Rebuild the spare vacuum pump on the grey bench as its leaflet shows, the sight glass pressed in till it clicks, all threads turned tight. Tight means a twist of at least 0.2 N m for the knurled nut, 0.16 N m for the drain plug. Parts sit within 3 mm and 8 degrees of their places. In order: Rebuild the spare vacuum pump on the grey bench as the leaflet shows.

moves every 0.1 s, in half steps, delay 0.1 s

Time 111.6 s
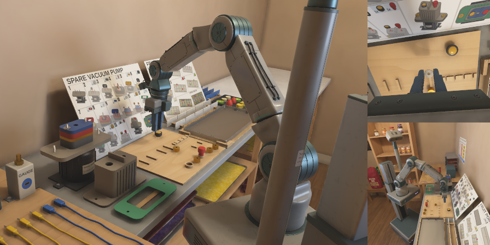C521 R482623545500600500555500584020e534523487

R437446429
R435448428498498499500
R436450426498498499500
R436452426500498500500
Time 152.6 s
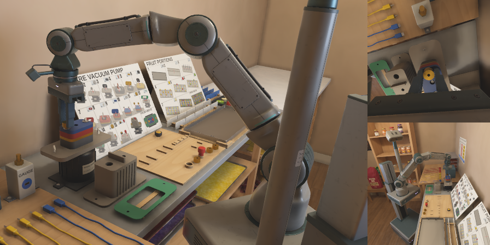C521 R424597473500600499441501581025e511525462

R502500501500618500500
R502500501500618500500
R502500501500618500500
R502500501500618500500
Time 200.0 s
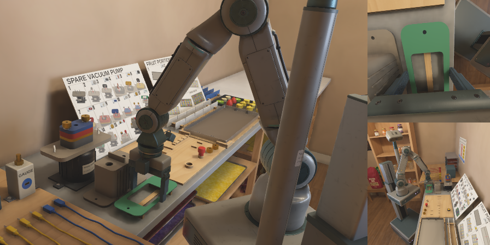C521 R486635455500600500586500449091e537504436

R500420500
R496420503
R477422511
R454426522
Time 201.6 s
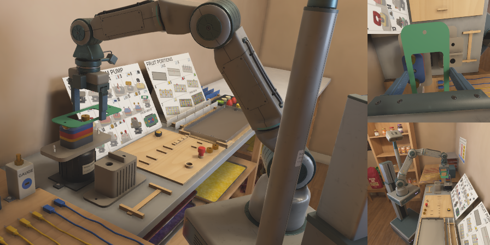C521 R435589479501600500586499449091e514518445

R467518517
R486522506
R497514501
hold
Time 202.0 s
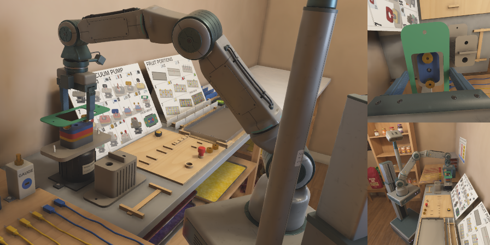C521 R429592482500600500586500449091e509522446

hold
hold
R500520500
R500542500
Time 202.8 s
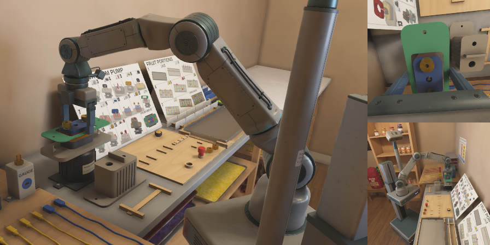C521 R429605482500600500586500449091e507524447

R500528500
R500518500
R500516500
R502520501
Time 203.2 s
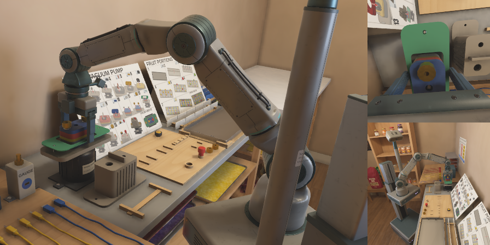C521 R429610482500600500586500449091e506525447

R500518500
R501514498
R501508498
hold
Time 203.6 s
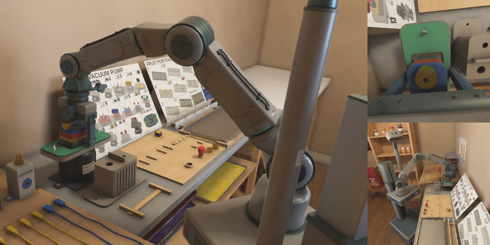C521 R429613482500600500586500449091e505526447

hold
R500502500500500500510
R500502500500500500509
hold
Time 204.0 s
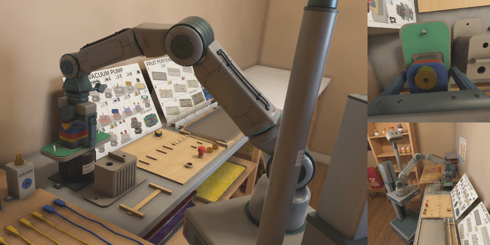C521 R429614482500600500586500449100e505526447

hold
R502496501
R502478501
R503454499500498500500
R508428497502492501500e519480489
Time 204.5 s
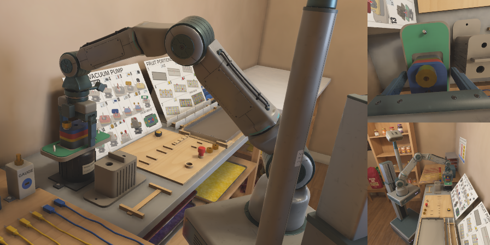C521 R430610482500600500586500450100e506525447

R514414494502480501500
R529414487500458500500
R545422482500438500500
R553448479501426498500
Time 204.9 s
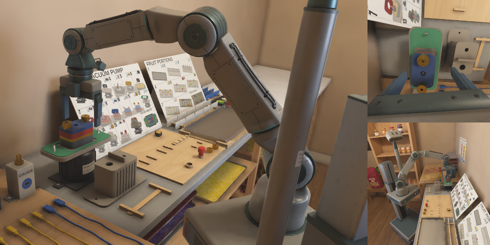C521 R435593479500600500597501475100e515517445

R554474476501422498500
R554498476499422497500
R556512477498422499500
R556526477498420499500
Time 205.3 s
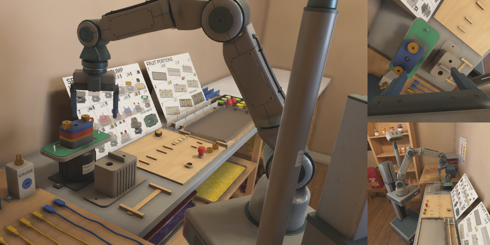C521 R445590475500600500597500524100e524511445

R556538477500422500500
R552552477500426500500
R546560478501432498500
R537564485501446498500
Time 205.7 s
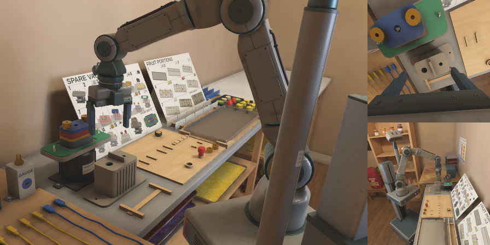C521 R457601470500600500566500575100e534506445

R525560490500462500500
R514548494498480499500
R506534496498492499500
R503520499500498500500
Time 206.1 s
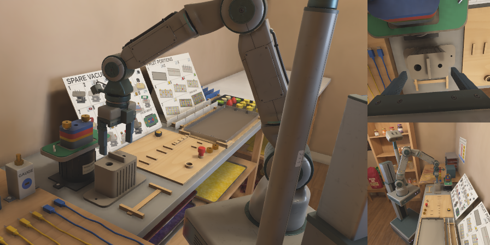C521 R461610468500600499551501586100e534506446

hold
hold
hold
R500514500500500500460
R500530500500500500460
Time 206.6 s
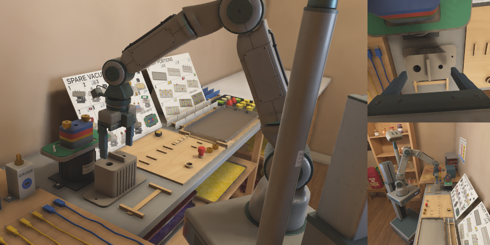C521 R461612468500600499550500586100e533507446

R500536500500500500460
R500528500500500500460
R500516500
hold
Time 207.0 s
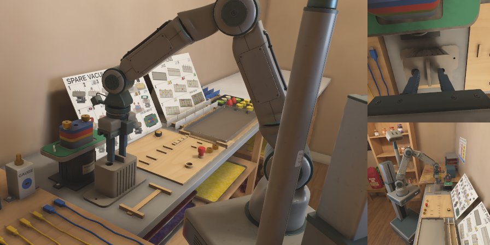C521 R461618468500600499550500586025e530508447

hold
hold
R502498501500500500476
hold
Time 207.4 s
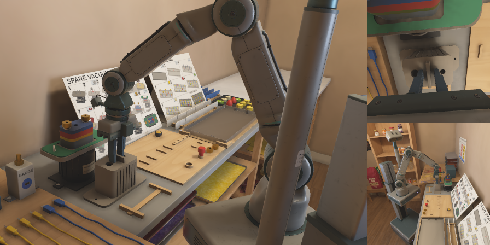C521 R461619468500600500550500586010e530508447

hold
hold
R500488500
R500468500
R497442501
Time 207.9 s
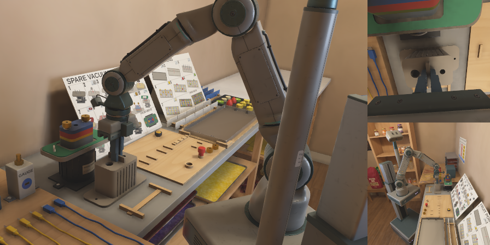C521 R461618468500600499550500586008e530508447

R497418501
R494398504
R490388506
R483386507
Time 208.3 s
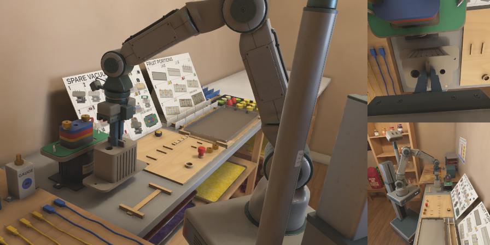C521 R460604468501600499550500586008e536505446

R478390509
R468392511
R461396516
R447404521e459518506
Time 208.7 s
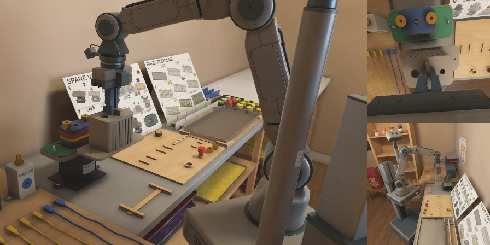C521 R455578471501600499550500586008e537505446

R433416527
R422436531
R418460535
R424486532
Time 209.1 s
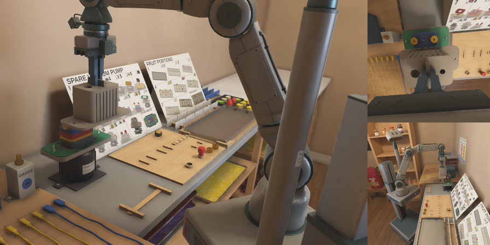C521 R441563476501600499550500587008e521514450

R437508524
R459522515
R480524508
R496516503
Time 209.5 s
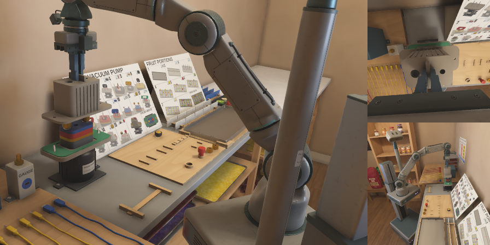C521 R429566481500600499550500587008e511522454

R502506501
hold
hold
hold
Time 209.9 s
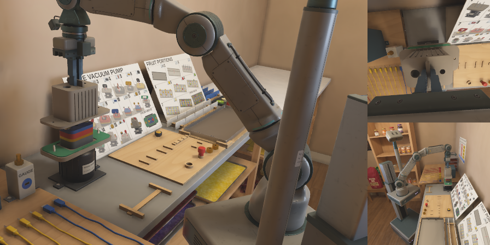C521 R428569481500600499550500587008e511522454

hold
R503494499
R503492499
hold
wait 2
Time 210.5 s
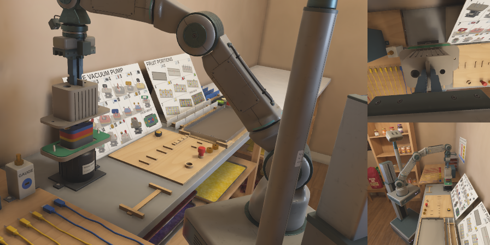C521 R429568481500600499550500587008e511522454

R503516499
R503538499
R503550499
R501548498
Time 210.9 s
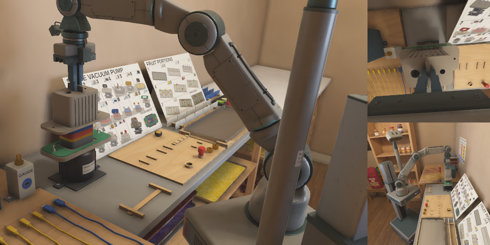C521 R429575481500600499550501587008e512521453

R501544498
R503538499
R502524501
R502512501
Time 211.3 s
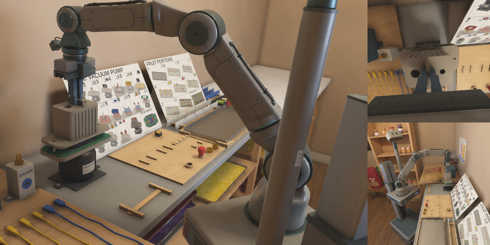C521 R429584481500600499550501587008e512521453

R503510499
R503514499
R503512499
R500510500
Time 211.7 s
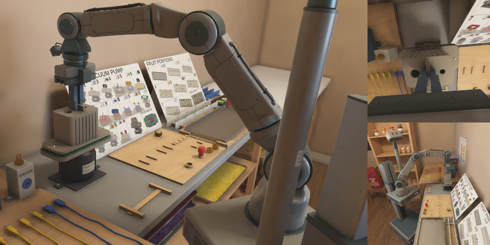C521 R429588481500600499550501586008e512521453

hold
hold
hold
R502500501500502500527
hold
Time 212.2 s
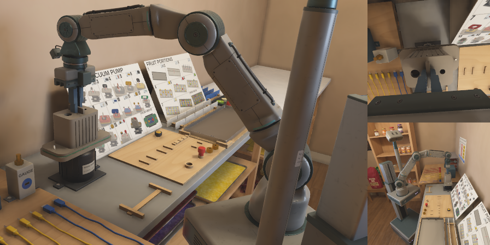C521 R429589481500600500551500586013e512521453

R503500499500500500500
hold
R500490500
R500468500
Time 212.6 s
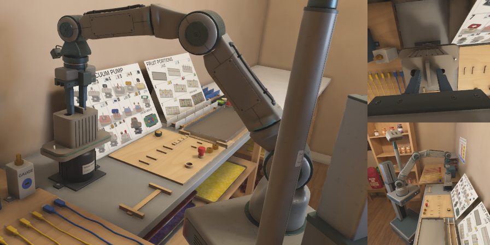C521 R429588481500600500551500586035e512521453

R514456507500504500500
R541458520500510500500
R569478536500516500500
R588502548500522500500
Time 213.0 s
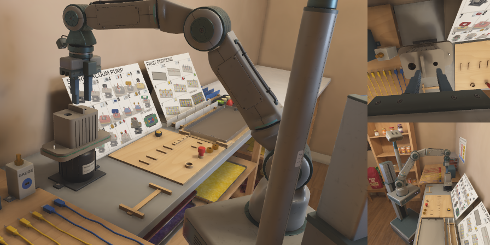C521 R436581485500600500556500583035e519516453

R596522550500524500500
R598530551500524500500
R598534551500524500500
R597538552500524500500
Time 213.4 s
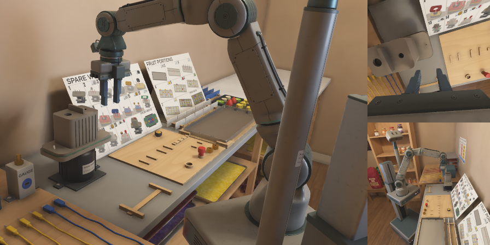C521 R456586495499600500569501572035e532509454

R596540550500524500500
R596542550501522498500
R594542549501522498500
R593544551498522499500
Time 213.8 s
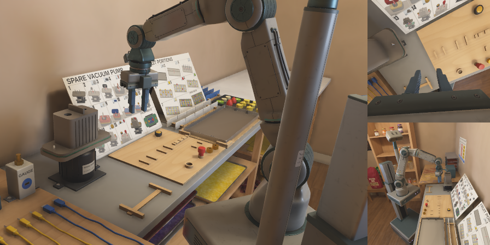C521 R476595506500600500580500559035e541505454

R593544551500524500500
R594546549500524500500
R592548548500522500500e511498510
R592548548500522500500
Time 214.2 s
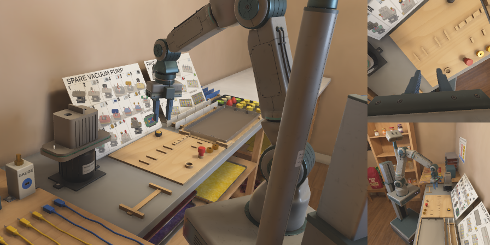C521 R495605516499600500589501545035e545504457

R591550547501522498500
R592550548501522498500
R592552548500522500500
R591554547500522500500
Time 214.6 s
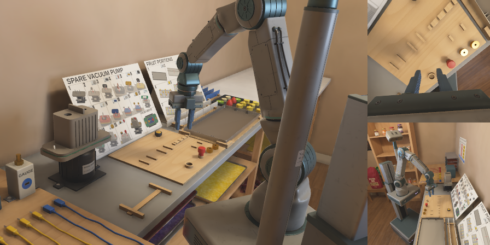C521 R514615526499600500595501530035e546505462

R587554545500522500500
R582554543500520500500
R571552537500518500500
R558546531501514498500
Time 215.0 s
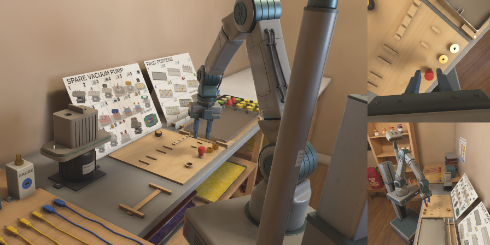C521 R529625534499600500598501518035e546508469

R542538523501510498500
R527532513500506500500
R514522507500504500500
hold
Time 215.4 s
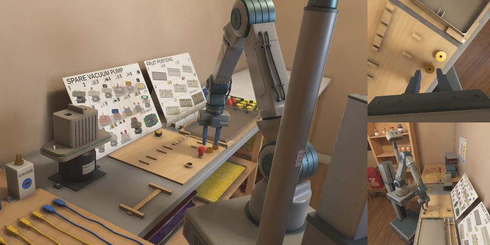C521 R537633538499600499599501511035e546511477

hold
R500500500
hold
R500506500
R500516500
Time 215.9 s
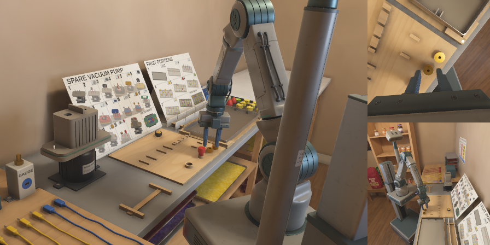C521 R537634539500600500599500510035e545512478

R500524500
R500522500
R500514500
hold
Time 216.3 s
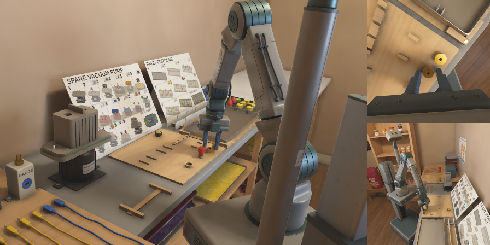C521 R537638539500600500599500511035e544514481

hold
hold
R500500500500500500465
hold
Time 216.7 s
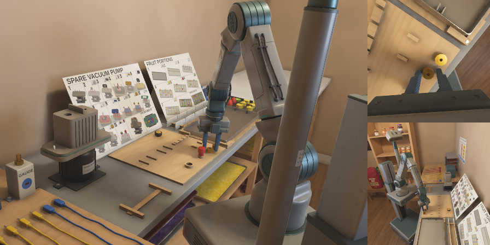C521 R537638539500600500599500511025e544514481

hold
hold
R498490499
R495470497
R479448488
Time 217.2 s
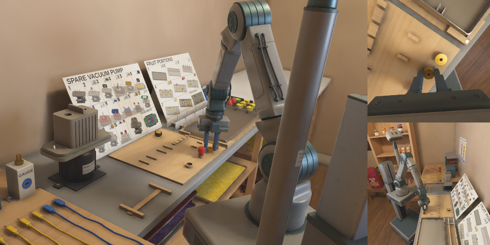C521 R537636539500600500599500510024e545513479

R461432474500502500500
R443428463
R428430456500502500500
R419434451500502500500
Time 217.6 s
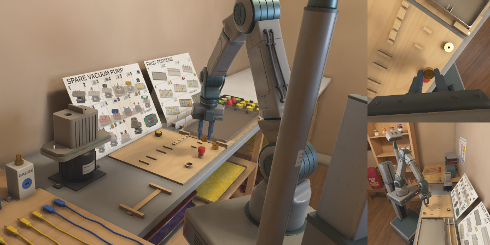C521 R528624533500600500600500509024e546508470

R417438448
R416442445500502500500
R413444446
R411446445499502502500
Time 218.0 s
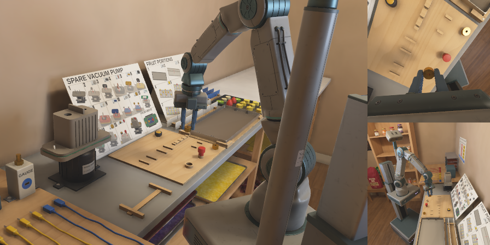C521 R509609520500600500600500508024e547503457

R411448445
R410450442500502500500
R410452442500504500500
R409456441
